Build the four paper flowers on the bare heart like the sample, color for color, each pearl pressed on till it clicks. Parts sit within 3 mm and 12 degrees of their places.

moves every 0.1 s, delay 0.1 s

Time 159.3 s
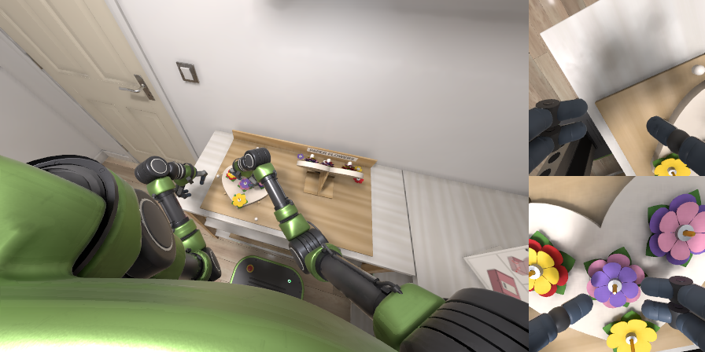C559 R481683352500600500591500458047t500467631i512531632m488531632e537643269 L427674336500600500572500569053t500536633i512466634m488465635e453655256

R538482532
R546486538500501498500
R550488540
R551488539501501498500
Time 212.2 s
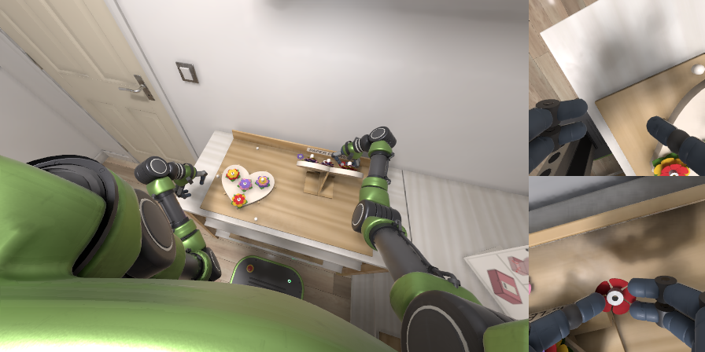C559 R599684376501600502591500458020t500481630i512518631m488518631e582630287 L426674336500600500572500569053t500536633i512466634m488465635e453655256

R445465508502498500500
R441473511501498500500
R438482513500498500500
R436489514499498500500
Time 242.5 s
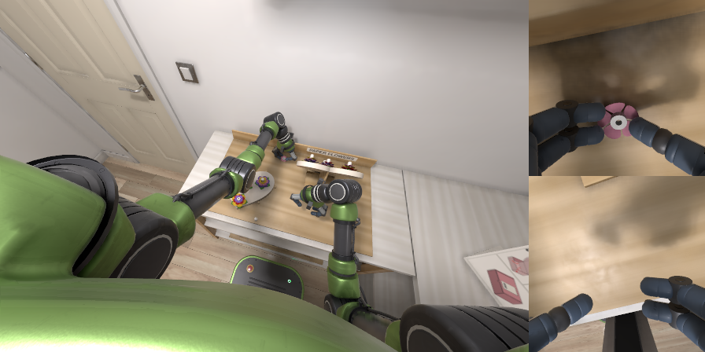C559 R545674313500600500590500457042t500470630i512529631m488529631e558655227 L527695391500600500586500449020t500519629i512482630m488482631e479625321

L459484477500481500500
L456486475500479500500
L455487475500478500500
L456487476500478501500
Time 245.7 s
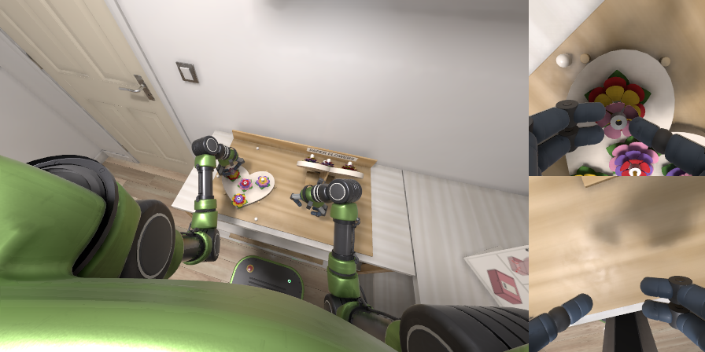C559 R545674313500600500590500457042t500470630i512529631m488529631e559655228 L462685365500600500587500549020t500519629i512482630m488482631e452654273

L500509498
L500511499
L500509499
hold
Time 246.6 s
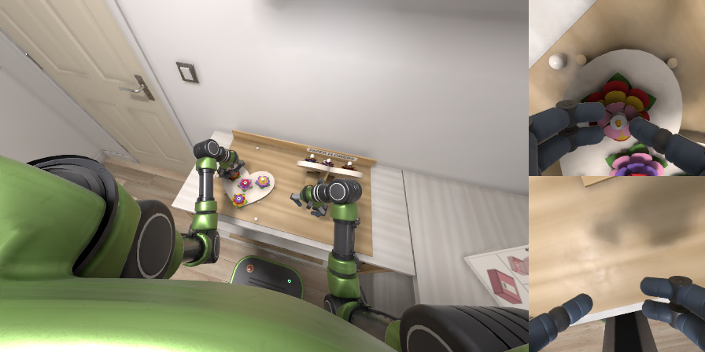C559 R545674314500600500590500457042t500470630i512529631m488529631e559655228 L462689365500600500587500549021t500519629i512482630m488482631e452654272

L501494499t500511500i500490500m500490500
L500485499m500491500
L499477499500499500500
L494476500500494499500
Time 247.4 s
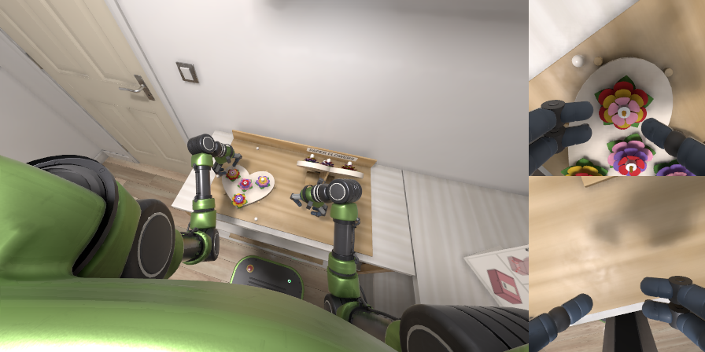C559 R545674314500600500590500457042t500470630i512529631m488529631e559655228 L458681365500600500579500561042t500530629i512471631m488471631e451654274

L478507500500478500500
L478509499500478500500
L479510499500478501500
L478510499500477501500
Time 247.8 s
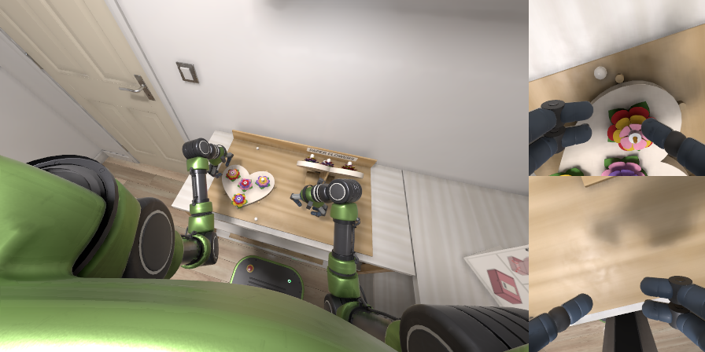C559 R545674314500600500590500457042t500470630i512529631m488529631e559655228 L450684366501600500557500582042t500530629i512471631m488471631e451655270

L479511499500478501500
L482513499500481500500
L486514500501485500500
L492511500
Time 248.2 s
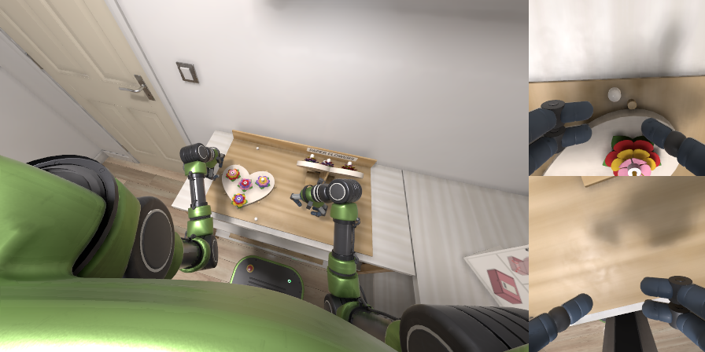C559 R545674314500600500590500457042t500470630i512529631m488529631e559655228 L444688366501600500537500593042t500530629i512471631m488471631e451655268

L496505499500496501500
hold
hold
L501499499
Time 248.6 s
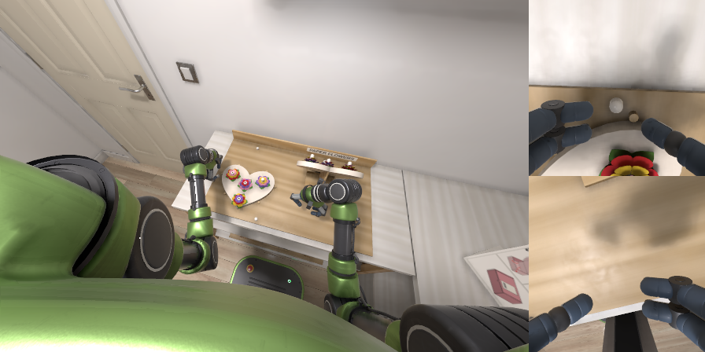C559 R545674314500600500590500457042t500470630i512529631m488529631e559655228 L442690366500600500532500595042t500530629i512471631m488471631e451655267

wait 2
L501501499t500495500i500505500m500505500
L501503499
L501505498t500495500i500505500m500505500
L501507498t500495500i500504500m500505500
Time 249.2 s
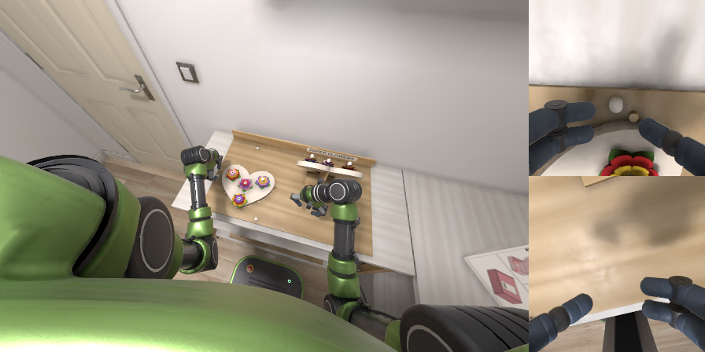C559 R545674314500600500590500457042t500470630i512529631m488529631e559655228 L442691366500600500532500595035t500527629i512475631m488474631e451655267

L501514499t500496499i500503499m500503499
L500521499t500498500i500502500m500502500
L500521499t500497499i500503499m500503499
L500516499t500501500i500500501m500500501
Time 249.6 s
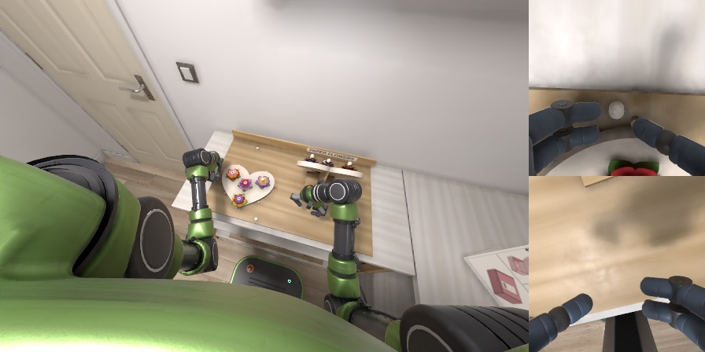C559 R545674314500600500590500457042t500470630i512529631m488529631e559655228 L442696366500600499532501595027t500522629i512478630m488478630e451655266

Lt500501501i500500501m500500501
L500503499t500501501
hold
hold
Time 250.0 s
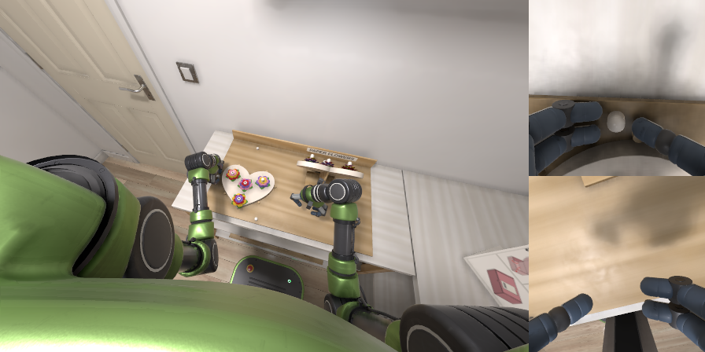C559 R545674314500600500590500457042t500470630i512529631m488529631e559655228 L442700366500600500532500595026t500522629i512479631m488479631e451655265

Lt500501501m500500499
Lt500497501i500505500m500505500
Lt500496501
Lt500495501i500506500m500505500
L500500498t500495500i500506500m500506500
Lt500495500i500506500m500506500
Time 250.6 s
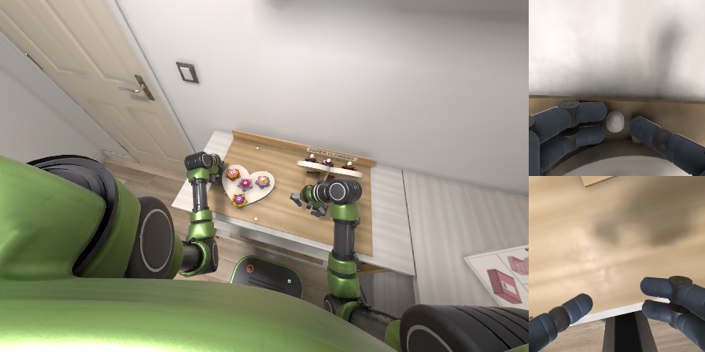C559 R545674314500600500590500457042t500470630i512529631m488529631e559655228 L442700366500600500532500595019t500519630i512483631m488483631e451655265

Lt500495500i500506500m500505500
Lt500495500i500506500m500506500
Lt500497500i500503500m500506500
Lt500500499i500500499m500503499
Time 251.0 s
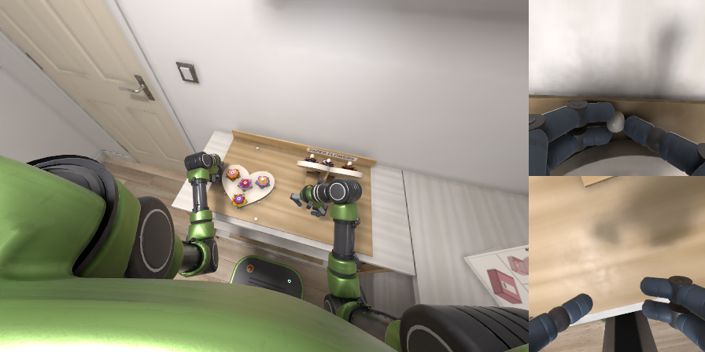C559 R545674314500600500590500457042t500470630i512529631m488529631e559655228 L442699366500600500532500595007t500514630i512490632m488490631e451655265

Lt500497498i500503498m500501498
Lt500496498m500501498
hold
L500499499
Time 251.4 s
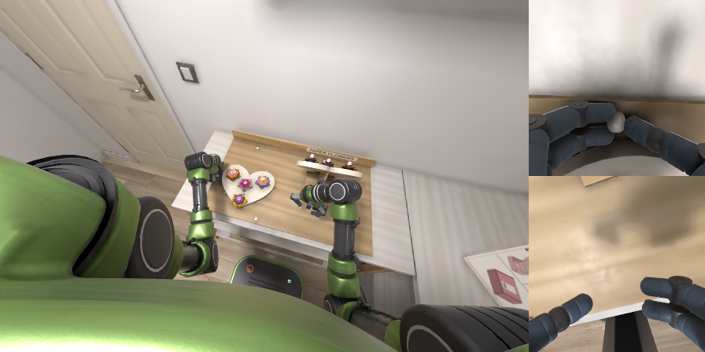C559 R545674314500600500590500457042t500470630i512529631m488529631e559655228 L442700366500600500532500595007t500514629i512490631m488490631e451655265

L500498499
L500495499
L500491499
L501487499
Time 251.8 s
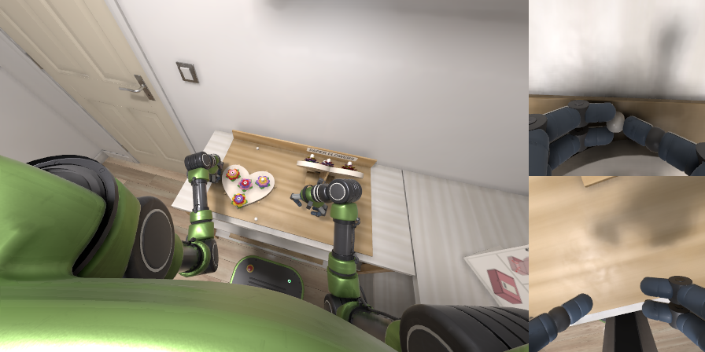C559 R545674314500600500590500457042t500470630i512529631m488529631e559655228 L442699366500600500532500595006t500513629i512490631m488490631e451655265

L504481498500502500500
L509474497501505500500
L517468495500509499500
L525466492500513499500
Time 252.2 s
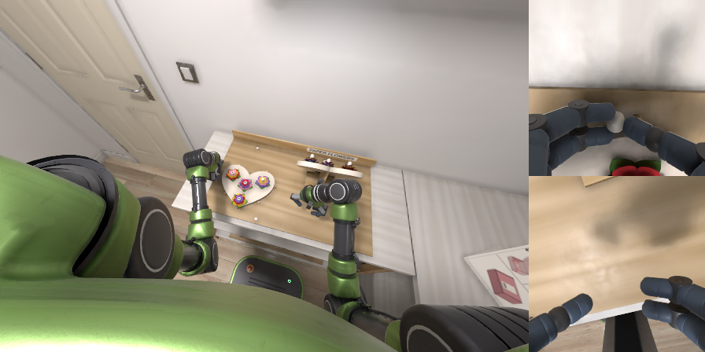C559 R545674314500600500590500457042t500470630i512529631m488529631e559655228 L443693365500600500534500594006t500513629i512490631m488490631e451655265

L532468492500517500500
L536474492500518500500
L538481493500518500500
L538488494500517500500
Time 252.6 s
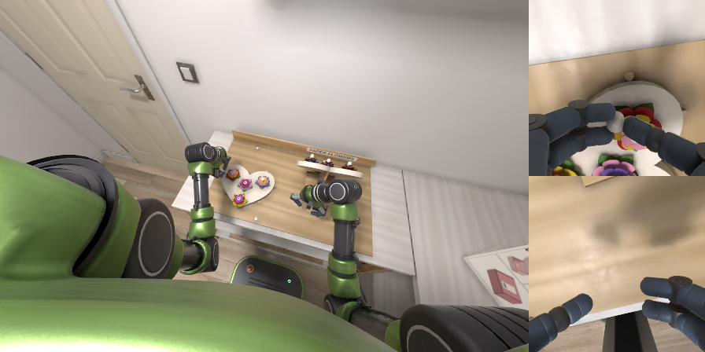C559 R545674314500600500590500457042t500470630i512529631m488529631e559655228 L455682363500600500553500585006t500513629i512490631m488490631e452655267

L533499496500515500500
L525507497500512499500
L515509498
hold
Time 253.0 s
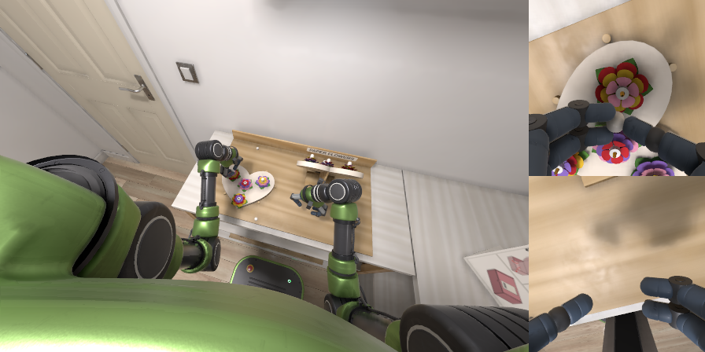C559 R545674314500600500590500457042t500470630i512529631m488529631e559655228 L465681362499600500566500575006t500513629i512490631m488490631e453655267

hold
L500499499500500500500
hold
L499500500
L491503506
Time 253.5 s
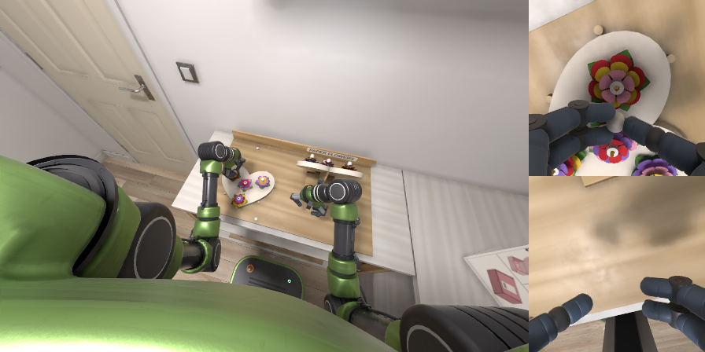C559 R545674314500600500590500457042t500470630i512529631m488529631e559655228 L467682362500600500568500573006t500513629i512490631m488490631e453655267

L484506512
L485508511
L491507506
L498507501
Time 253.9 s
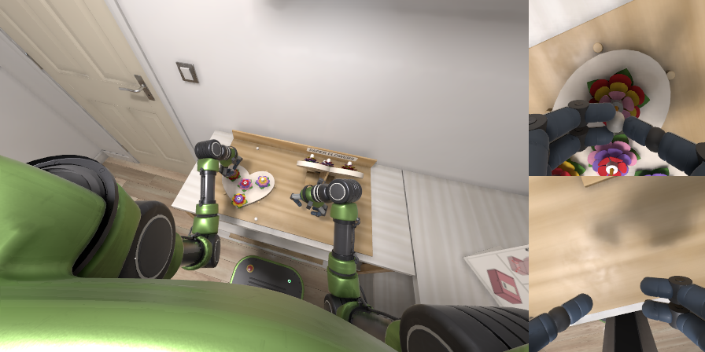C559 R545674314500600500590500457042t500470630i512529631m488529631e559655228 L463685365500600500568500574006t500513629i512490631m488490631e452655269

L500506499
L501506498
L500505499
L500503499
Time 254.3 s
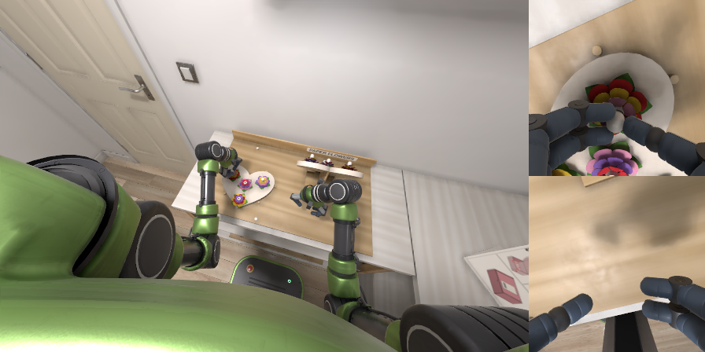C559 R545674314500600500590500457042t500470630i512529631m488529631e559655228 L462687365500600500568500574006t500513629i512490631m488490631e452655269

hold
L500500499
hold
hold
Lt500499500i500502499m500501500
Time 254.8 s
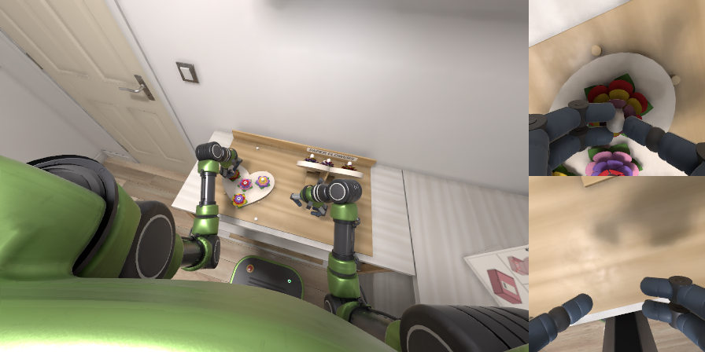C559 R545674314500600500590500457042t500470630i512529631m488529631e559655228 L463688365500600500568500574006t500513629i512490631m488490631e452655269

Lt500499500i500501500m500500501
Lt500501500i500498500m500498500
Lt500503500i500497500m500497500
Lt500504500i500496500m500496500
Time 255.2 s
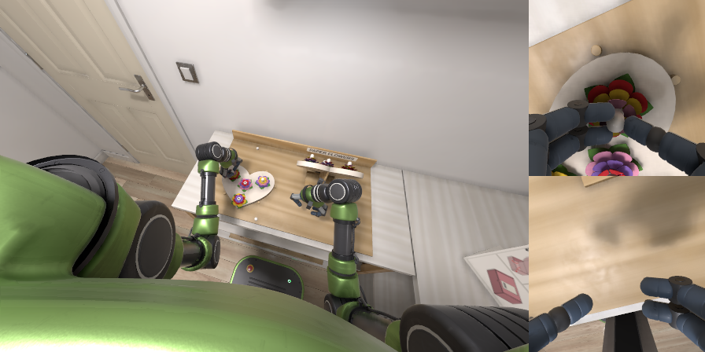C559 R545674314500600500590500457042t500470630i512529631m488529631e559655228 L463688365500600500568500574009t500515630i512489631m488489631e452655269

Lt500508500i500490500m500491500
Lt500506500m500491500
Li500494499
hold
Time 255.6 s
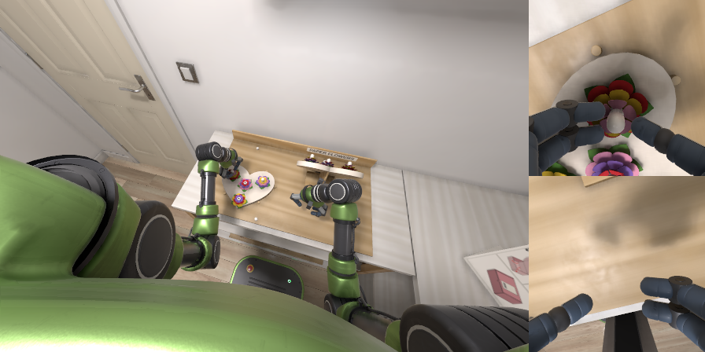C559 R545674314500600500590500457042t500470630i512529631m488529631e559655228 L463688365500600500568500574024t500522630i512480631m488481631e452655269

hold
L500497499
L500493499
L500488499
L501485499
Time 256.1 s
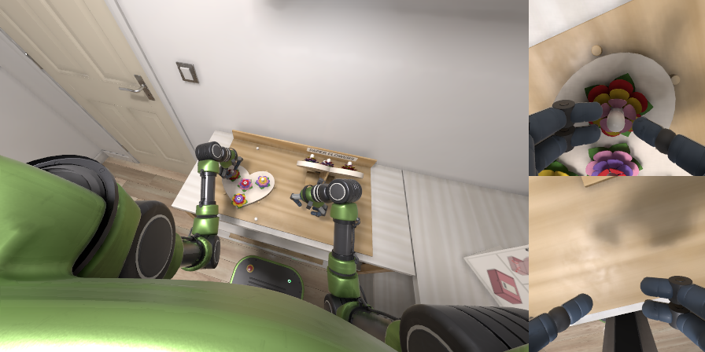C559 R545674314500600500590500457042t500470630i512529631m488529631e559655228 L463687365500600500568500574027t500522630i512479630m488479631e452655269

L505486504
L511490511
L515497515
L514504515
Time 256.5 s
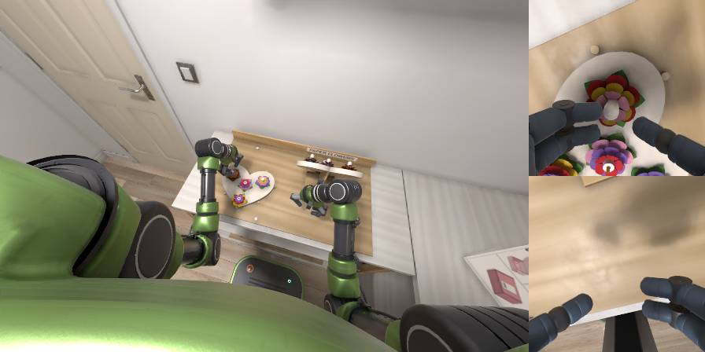C559 R545674314500600500590500457042t500470630i512529631m488529631e559655228 L465682368500600500568500573027t500522630i512479630m488479631e453654274

L510510510
L506512505
L502513501
L500514499
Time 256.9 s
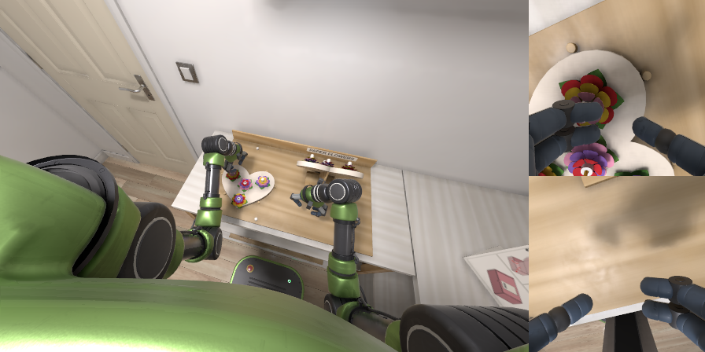C559 R545674313500600500590500457042t500470630i512529631m488529631e559655228 L468685371500600500568500574027t500522630i512479630m488479631e453654275

L500514499
L500517498i500499501
L500519498m500499501
L499521498i500498503
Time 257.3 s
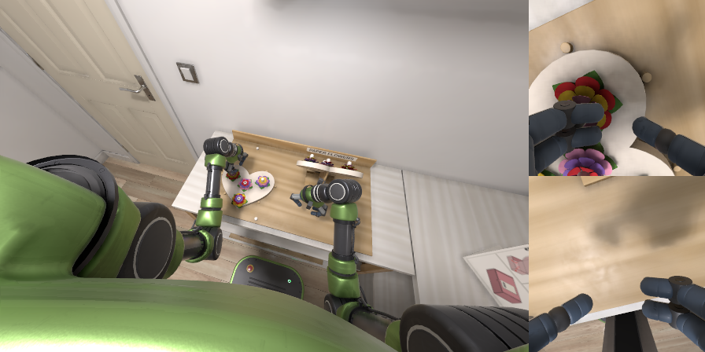C559 R545674314500600500590500457042t500470630i512529631m488529631e558655229 L468688373499600500568501574025t500522630i512481628m488480629e453654277

L499522498i500497504m500499503
L499523498i500497505m500498504
L499517498i500497506m500498505
L499507498i500496507
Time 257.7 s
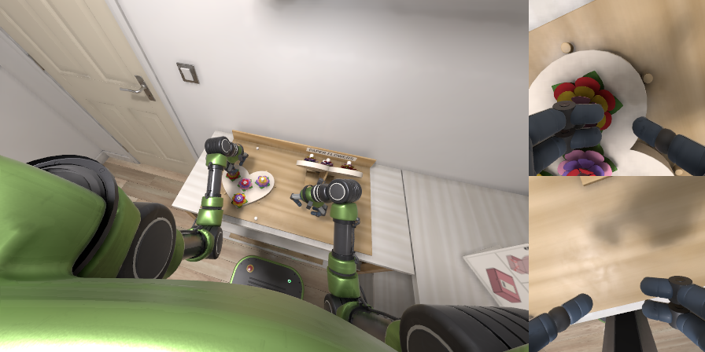C559 R545674315500600500590500457042t500470630i512529631m488529631e558656230 L468688373497600499567502574025t500522630i512481627m488480628e453654278

L499498498m500498506
L499491498i500496507
L499486492m500498503
L500480481i500497502
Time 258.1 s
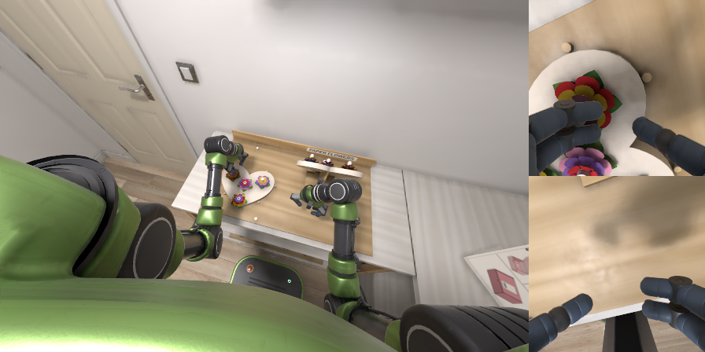C559 R545674314500600500590500457042t500470630i512529631m488529631e559655228 L468687371499600499568502574027t500522630i512479633m488479633e453653276

L501481477i500501497m500500498
L502488483i500502496m500501497
hold
Li500501498
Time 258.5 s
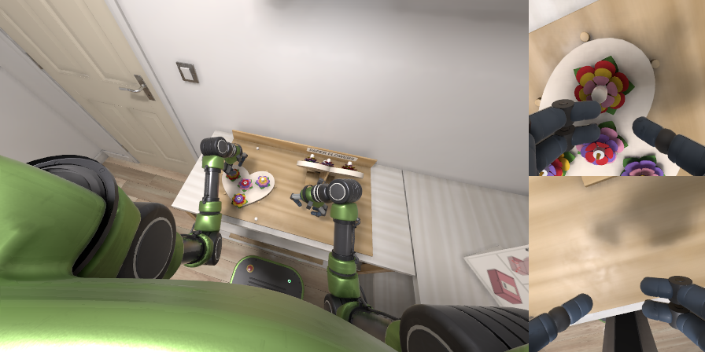C559 R545674314500600500590500457042t500470630i512529631m488529631e559655228 L469681366500600500568500574027t500522630i512479632m488479631e453654272

hold
hold
L505496508501503501500t500498499i500501500m500501500
L510494518502507501500t500495497i500504498m500504498
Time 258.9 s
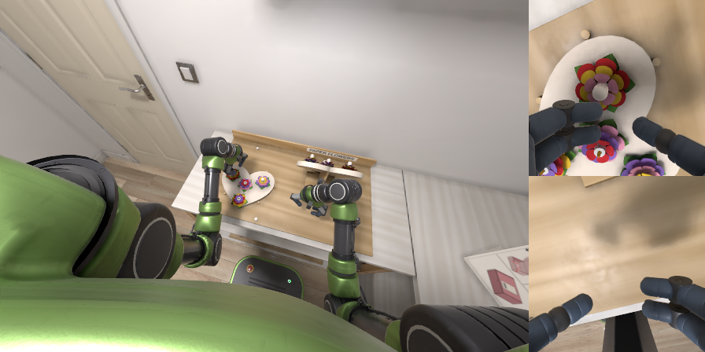C559 R545674313500600500590500457042t500470630i512529631m488529631e559655228 L469681365500600500568500574026t500522630i512479631m488479631e453654271

L518498532504513503500t500498499i500501500m500501499
L522505541505516504500t500495498i500503499m500504499
L525510547506518504500t500500501i500500501m500500501
L526512548506519504500t500497499i500503499m500503499
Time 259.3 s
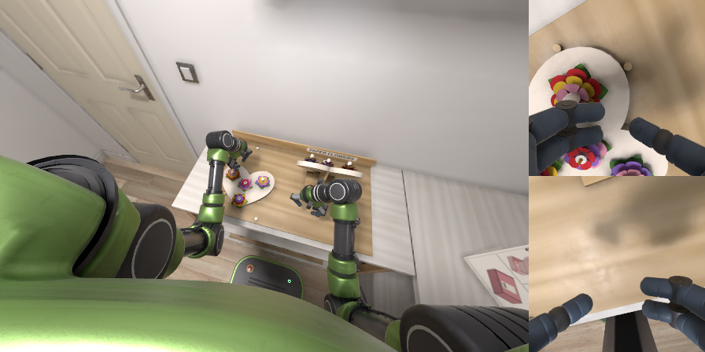C559 R545674314500600500590500457042t500470630i512529631m488529631e559655228 L475681378496600505578500562019t500518628i512482630m488482630e455652284

L525512548507519505500t500502502i500500501m500500501
L525513547507519506500
L524514546507518506500
L524514545507517506500
